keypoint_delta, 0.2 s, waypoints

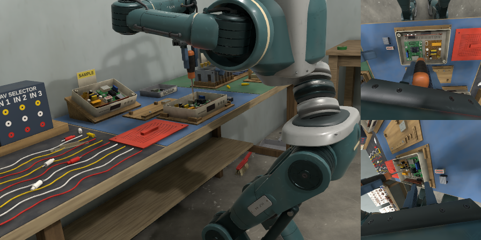R 136 258 1363, -41 75 -53, 46 67 59, 20. L 21 206 1257, 1 100 0, -81 1 -59, 29. Base. Camera 376, -3 31 95, 100 8 0

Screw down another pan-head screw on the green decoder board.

R500500499499502501499502501 L500490500523500517477500483 B500500500
